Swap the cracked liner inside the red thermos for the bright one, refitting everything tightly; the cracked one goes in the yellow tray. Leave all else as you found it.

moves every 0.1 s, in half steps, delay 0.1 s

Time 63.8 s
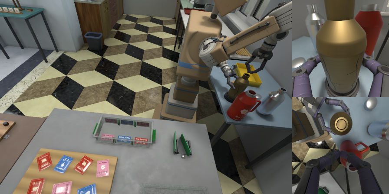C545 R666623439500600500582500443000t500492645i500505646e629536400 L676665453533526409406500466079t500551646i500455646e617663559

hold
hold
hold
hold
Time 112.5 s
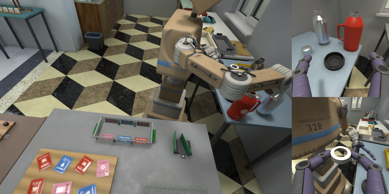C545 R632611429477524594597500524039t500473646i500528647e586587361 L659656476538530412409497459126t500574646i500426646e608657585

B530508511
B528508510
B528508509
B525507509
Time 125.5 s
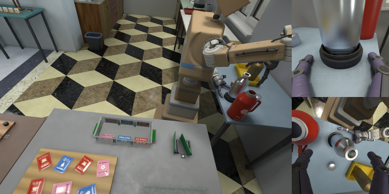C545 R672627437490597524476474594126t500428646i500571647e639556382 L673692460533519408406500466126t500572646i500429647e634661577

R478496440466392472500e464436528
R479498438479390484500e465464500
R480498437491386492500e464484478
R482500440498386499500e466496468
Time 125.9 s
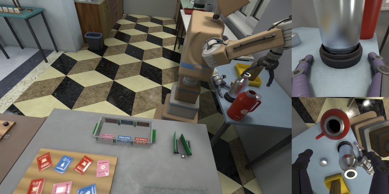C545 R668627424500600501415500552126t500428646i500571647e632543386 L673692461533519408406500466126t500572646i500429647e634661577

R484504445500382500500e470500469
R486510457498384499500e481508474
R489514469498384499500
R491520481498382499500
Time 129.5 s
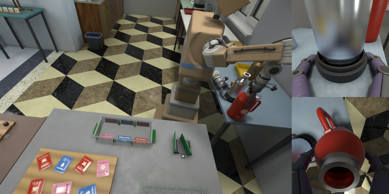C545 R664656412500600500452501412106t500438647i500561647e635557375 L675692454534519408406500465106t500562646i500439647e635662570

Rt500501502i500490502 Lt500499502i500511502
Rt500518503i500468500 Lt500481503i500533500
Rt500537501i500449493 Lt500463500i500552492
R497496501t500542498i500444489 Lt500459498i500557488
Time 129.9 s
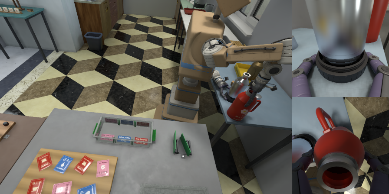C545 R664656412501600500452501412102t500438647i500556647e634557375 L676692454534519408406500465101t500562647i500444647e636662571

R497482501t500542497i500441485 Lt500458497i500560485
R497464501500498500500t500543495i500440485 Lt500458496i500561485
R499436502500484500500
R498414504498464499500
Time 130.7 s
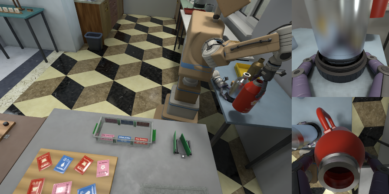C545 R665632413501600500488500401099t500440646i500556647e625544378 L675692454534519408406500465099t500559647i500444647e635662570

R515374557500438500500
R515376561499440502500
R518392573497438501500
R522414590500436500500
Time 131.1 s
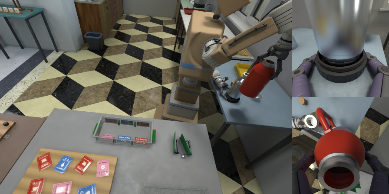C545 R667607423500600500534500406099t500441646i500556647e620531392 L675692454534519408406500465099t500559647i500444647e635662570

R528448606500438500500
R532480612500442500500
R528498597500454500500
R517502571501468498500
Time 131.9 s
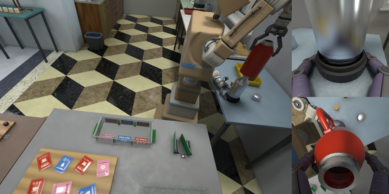C545 R676595453500600500580500440099t500441646i500556647e625526422 L675692454534519408406500465099t500560647i500444647e635662570

R499502497
R499518497502500501500
R499542497504500502500
R500570496
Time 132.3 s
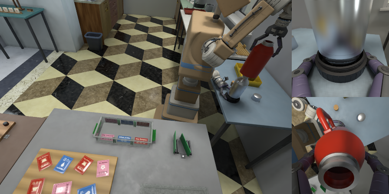C545 R676597452500600500580500440099t500441646i500556647e626527420 L675692454534519408406500465099t500560647i500444647e635662570

R499586497
R496596498
R496596500
R496598500
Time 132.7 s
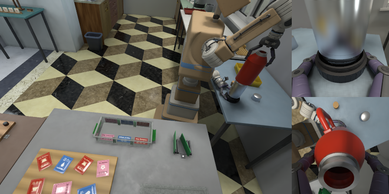C545 R676614452499600501580501440099t500441646i500556647e634533413 L675692454534519408406500465099t500560647i500444647e635662570

R497594501
R497590501
R497582501
R497564501
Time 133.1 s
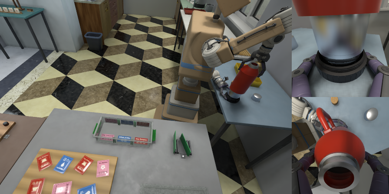C545 R676634452499600501580501440099t500441646i500556647e644543410 L675692454534519408406500465099t500559647i500444647e635662570

R497546501
R498524499
hold
hold
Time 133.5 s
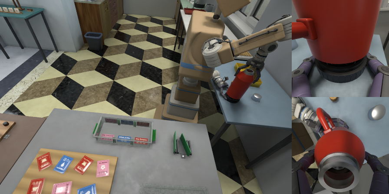C545 R676645452499600501580501440099t500441646i500556647e648549410 L675692454534519408406500465099t500559647i500444647e635662570

hold
hold
hold
R496498498
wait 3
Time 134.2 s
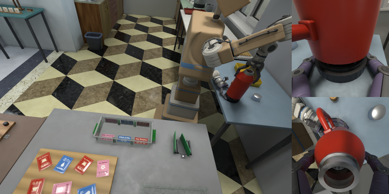C545 R676645452500600501580501440099t500441646i500556647e648549410 L675692454534519408406500465099t500559647i500444647e635662570

R498504499e500500504
R497514501
R497518501
R497516501500506500500
R498508499500524500500
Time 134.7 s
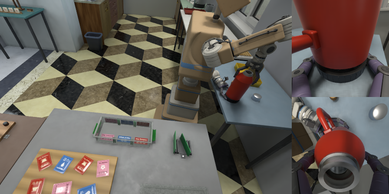C545 R676648452500600501580501440099t500440646i500556647e649550411 L675692454534519408406500465099t500559647i500444647e635662571

R496502498500548500500
R496500498500572500500
R496500498500592500500
R496500500500606500500
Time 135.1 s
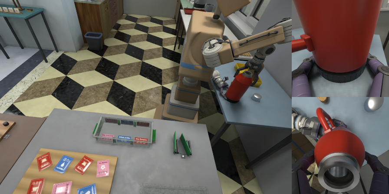C545 R676649452500600501558501419099t500440646i500556647e650552410 L675692454534519408406500465099t500559647i500444647e636662570

R496500500500616500500
R496500500500620500500e508516492
R496500500500620500500
R495500502500616500500
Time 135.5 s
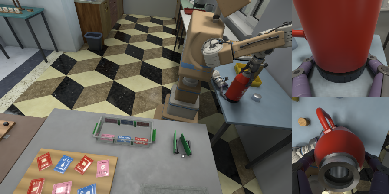C545 R676649452501600501484501401099t500441646i500556647e652555408 L675692454534519408406500465099t500559647i500444647e635662570

R497500503500618500500
R497500503500618500500
R497498501500618500500e507514499
R497500501500618500500
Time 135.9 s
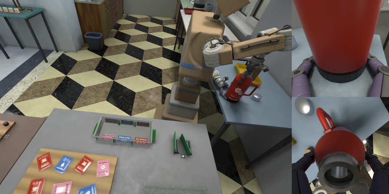C545 R675649452501600500416501446099t500441646i500556647e654559407 L675692454534519408406500465099t500559647i500444647e635662571

R498500504500620500500e503502503
R498500504500620500500
R499500502500620500500e502502505
R499500502500620500500e499496506
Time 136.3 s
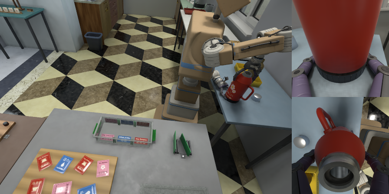C545 R675650453501600499403501525099t500441646i500556647e654560408 L675692454534519408406500465099t500559647i500444647e635662571

R499498502500618500500
R500498500500618500500e501502503
R502500501500618500500e501500503
R500500500500618500500
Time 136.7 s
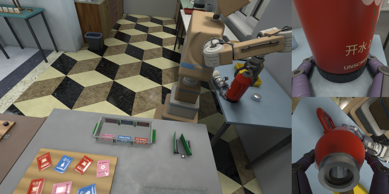C545 R676650453500600499454501589099t500441646i500556647e655560408 L675692454534519408406500465099t500559647i500444647e635662571

R500500500500616500500e501502498
R501500498500618500500
R501498498500620500500e501504494
R499498497500618500500e499500493
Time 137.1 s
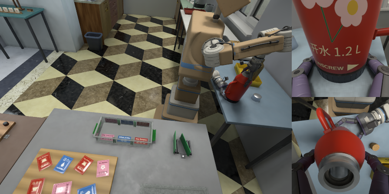C545 R676650453499600499534501594099t500440646i500556647e655560408 L675692454534519408406500465099t500559647i500444647e635662571

R499500497500612500500
R499500497500590500500e502506494
R499498497500566500500
R498498499500536500500
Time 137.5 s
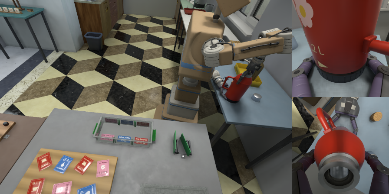C545 R676650453499600500589501545099t500440646i500556647e655561407 L676692454534519408406500465099t500559647i500444647e635662570

hold
R498498499500502500500
hold
Lt500470500i500549493
Lt500489501i500517501
R498496499500498500500 Lt500501500i500499500
R498492499500490500500 Lt500503500i500497500
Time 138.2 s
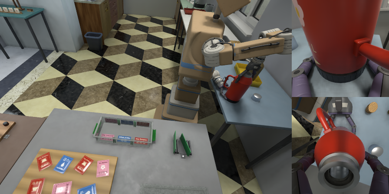C545 R676650452499600501595501530099t500440646i500556647e655562407 L675692454534519408406500465100t500560647i500443647e635662570

R498490499500476500500 Lt500505500i500496500
R497490501501444498500 Lt500511499i500488500
R497492503501410498500 Li500488500
R497494503500388500500e492478514 Lt500505500i500493500
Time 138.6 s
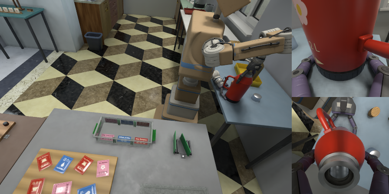C545 R676649452499600500588501548099t500441646i500556647e655561407 L675692454534519408406500465113t500566646i500437647e635662570

R497494503500380500500
R497494503500376500500
R495494502500376500500 Li500501500
R495494502500376500500e489476515
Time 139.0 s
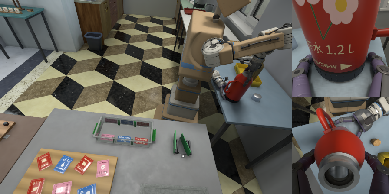C545 R676649453499600500526501597099t500441646i500556647e653557409 L675692454534519408406500465125t500571646i500429647e635662570

R496494500499376497500
R496494500499374497500
R496496500500376500500
R496496498500380500500e488478512
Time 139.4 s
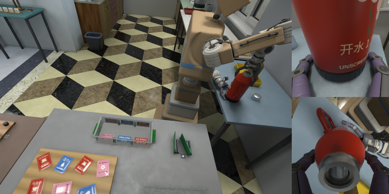C545 R676649453501600499442501581099t500441646i500556647e651552412 L675692454534519408406500465124t500571646i500430647e635662571

R494494498500378500500
R494494498498376499500
R496494498498378499500
R499494497501376498500
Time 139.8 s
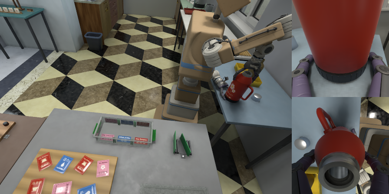C545 R675649453501600499400501509099t500441646i500556647e649548414 L675692454534519408406500465124t500571646i500430647e635662570

R499494497501378498500e487482510
R499494497501378498500
R496494498500378500500
R499496497500378500500e490486513
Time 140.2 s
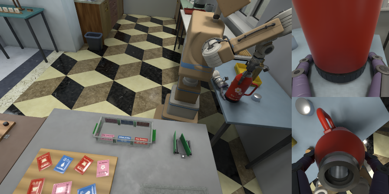C545 R675649452502600501429502429099t500441646i500556647e646545415 L675692454534519408406500465124t500571646i500430647e635662570

R499496497500378500500
R501494498501378498500e497496503
R500494500501378498500
R501494498501380498500e504506495
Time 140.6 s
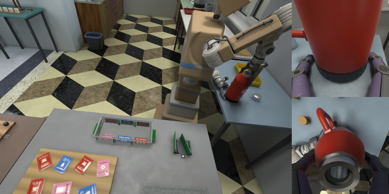C545 R676649452501600502509502400099t500441646i500556647e645543417 L675692454534518408406500465124t500571646i500430647e635662570

R500496500498384499500
R500500500500414500500
R497504501500444500500
R497502501500474500500
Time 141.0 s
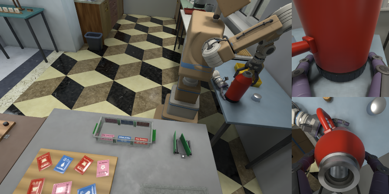C545 R676649452500600502575501434099t500441646i500556647e645543418 L675692454534519408406500465124t500571646i500430647e635662570

hold
hold
Lt500494500i500505500
Lt500488500i500511500
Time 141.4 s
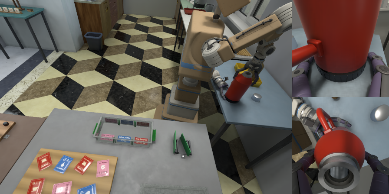C545 R676650452500600501582501443099t500441646i500556647e645543419 L675692454534519408406500465124t500571646i500430647e635662570

Li500511500
Lt500492499i500510499
Lt500504500i500505500
Lt500491503i500520502
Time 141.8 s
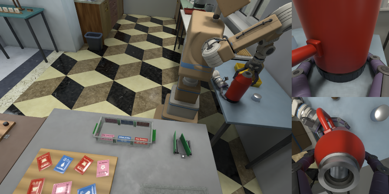C545 R676650452500600501582501443099t500441646i500556647e645543419 L675692454534519408406500465105t500561646i500440647e635662570

Lt500474503i500543498
Lt500459499i500559489
R498498499500502500500 Li500558489
R498498499500514500500 Lt500457495i500561485
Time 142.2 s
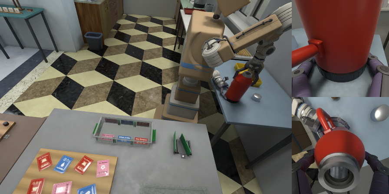C545 R676650452500600501582501443099t500441646i500556647e645543419 L676692454534519408406500465101t500561647i500444647e636662570

R498498499500532500500
R496500500502564501500
R496500500503592499500
R496500500500610500500
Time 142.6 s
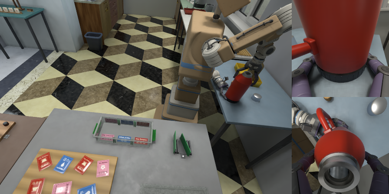C545 R676650452500600501566501425099t500441646i500556647e646544417 L676692454534519408406500465100t500560646i500443647e636662570

R496500500500618500500
R496500500502620501500e510516487
R496500500502622501500
R495500502500622500500
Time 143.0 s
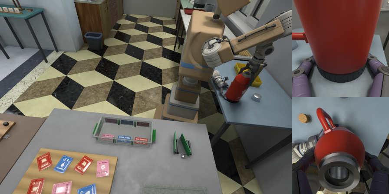C545 R676650452501600501493501400099t500441646i500556647e648547414 L675692454534519408406500465100t500560646i500443647e635662570

R497500503500622500500
R497500503500620500500
R498500504502620501500e509518493
R498500504501618498500
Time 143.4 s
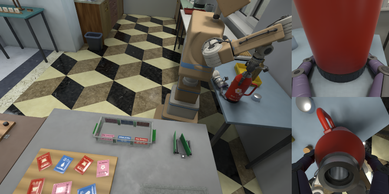C545 R675650452501600500420501440099t500441646i500556647e650550412 L675692454534519408406500465100t500560646i500443647e635662570

R498500504500622500500
R498500504500622500500
R499500502500620500500
R499500502500620500500e511518496
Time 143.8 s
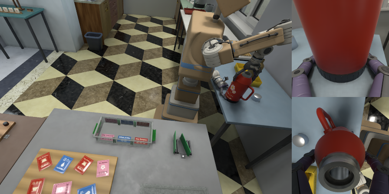C545 R675650453501600499402501521099t500441646i500556647e652554411 L675692454534519408406500465100t500560646i500443647e635662571

R501500503500620500500
R501500503500620500500
R502500501500622500500
R500500500500620500500e508518492
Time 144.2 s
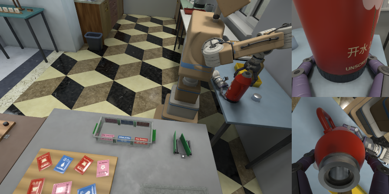C545 R676650453500600499451501587099t500441646i500556647e654558410 L675692454534519408406500465100t500560646i500443647e635662571

R500500500500620500500
R500500500501622498500e502506496
R501500498500620500500
R501500498500618500500e502508494
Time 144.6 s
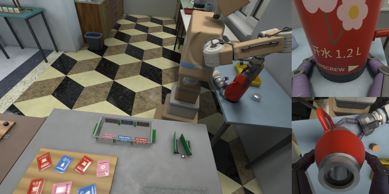C545 R676651453499600499533501594099t500441646i500556647e655561408 L676692454534519408406500465100t500560646i500443647e635662570

R499500497502614501500
R499500497500594500500e499500493
R498500499500568500500
R498498499500536500500e497494501
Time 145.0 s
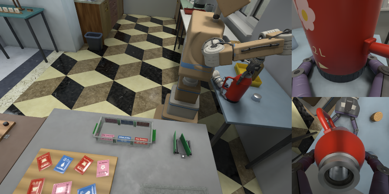C545 R676651452498600501590501544099t500441646i500556647e655562407 L676692454534519408406500465100t500560646i500443647e635662570

hold
hold
hold
Lt500478501i500533498
R498496499 Lt500499500i500500501
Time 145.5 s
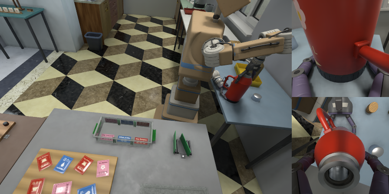C545 R676651452498600501595501530099t500441646i500556647e655561407 L676692454534519408406500465100t500560646i500443647e635662570

R498492499500492500500 Lt500502500i500498500
R497490501500480500500 Lt500504500i500497501
R497490503501448498500 Lt500511499i500491500
R497492503501416498500 Lt500511499i500487499
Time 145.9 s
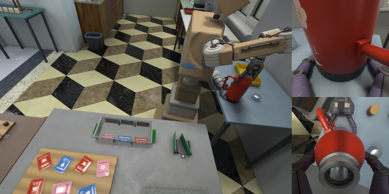C545 R676650452498600501592501539099t500441646i500556647e655561407 L675692454534519408406500465108t500564646i500439647e635662570

R497494503498394499500e494478515 Lt500506500i500492500
R497494501498386499500 Li500497499
R497494503500382500500 Lt500498501i500501500
R497494503500380500500e490478513
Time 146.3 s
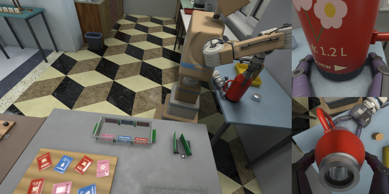C545 R676650453499600499541501591099t500441646i500556647e653557409 L675692454534519408406500465126t500572646i500430647e635662570

R496496500500382500500 Lt500499500
R496494500500380500500
R496494500500380500500e490480513
R496494500501382498500
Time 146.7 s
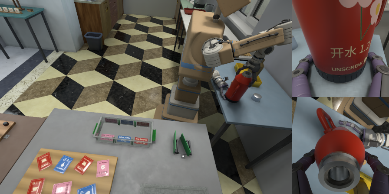C545 R676650453499600499459501591099t500441646i500556647e652553411 L675692454534519408406500465124t500571646i500430647e635662570

R496496498501382498500
R494496498498382499500e488480512
R496494498498380499500
R496494500500380500500
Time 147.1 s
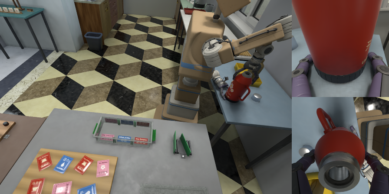C545 R675650453501600499402501521099t500441646i500556647e649548414 L675692454534519408406500465124t500571646i500430647e635662570

R496494498501382498500e487482510
R497496497501392498500
R499498497501418498500
R498504499500448500500
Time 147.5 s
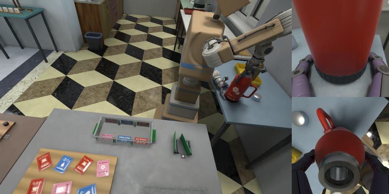C545 R675650453501600501414502450099t500441646i500556647e647546416 L675692454534519408406500465124t500571646i500430647e635662571

R498502499498476499500
hold
R496500498500500500500
hold
